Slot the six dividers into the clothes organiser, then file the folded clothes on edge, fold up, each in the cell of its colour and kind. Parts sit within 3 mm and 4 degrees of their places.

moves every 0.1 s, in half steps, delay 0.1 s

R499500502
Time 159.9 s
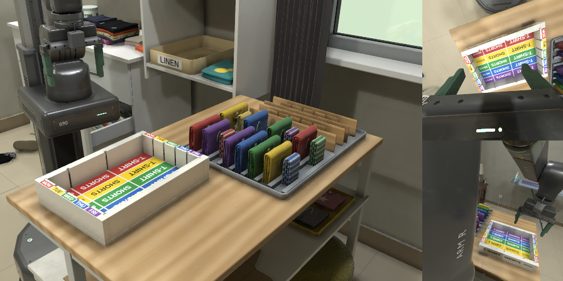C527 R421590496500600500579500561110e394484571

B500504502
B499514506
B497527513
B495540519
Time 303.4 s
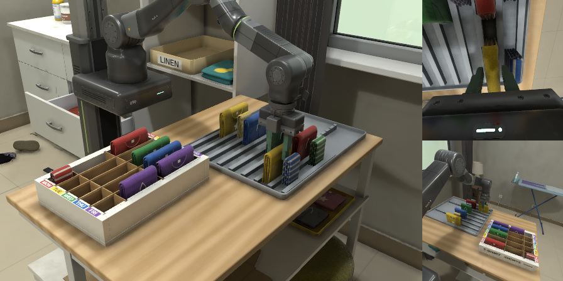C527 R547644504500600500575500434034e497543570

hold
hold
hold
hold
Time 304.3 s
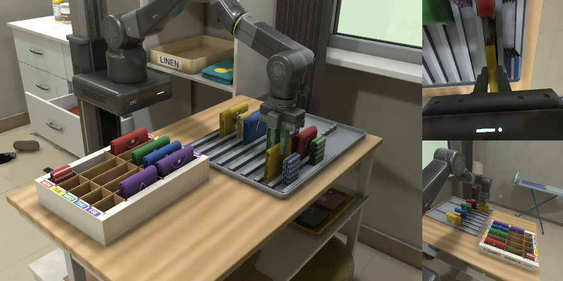C527 R547640504500600500575500434016e496541571

R483396499
R467404497
R436430492
R408458487500498500500
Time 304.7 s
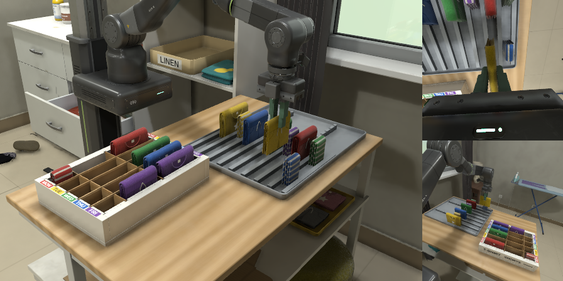C527 R544619504500600500575500434015e490530574

R393476485
R391486486
R391494486499498502500
R391496486
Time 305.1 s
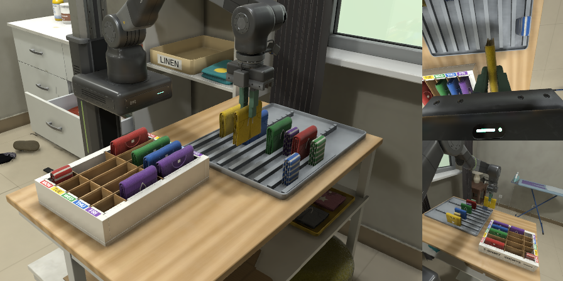C527 R522613500501600500576499435015e478518574

R391498486
R391498486
R393498487500498500500
R393498487
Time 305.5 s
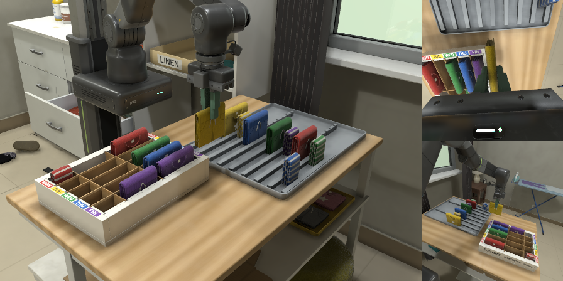C527 R498613496500600500577500436015e466512573

R391498486
R391498486
R393498487499498502500
R393498487
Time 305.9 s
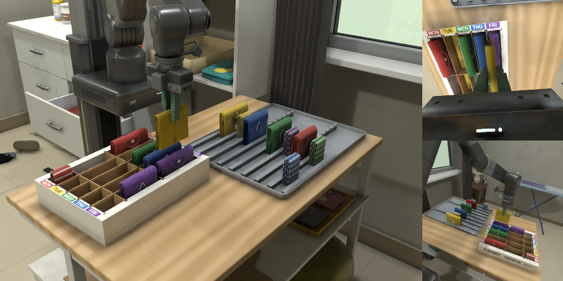C527 R475613493501600500577499436015e454508571

R393498487
R393500487500498500500
R394504487
R401506488
